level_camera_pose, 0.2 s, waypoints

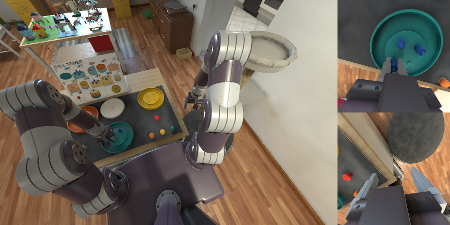R 158 648 420, 0 100 0, 100 0 -7, 94. L -358 726 231, 0 100 -1, 87 0 48, 19. Base. Camera 1570, 0 86 51, 100 0 0
R540662355500600500600500493094 L411681308500600499587500548019 B500500500

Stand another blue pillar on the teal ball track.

L411684308500600500587500548000
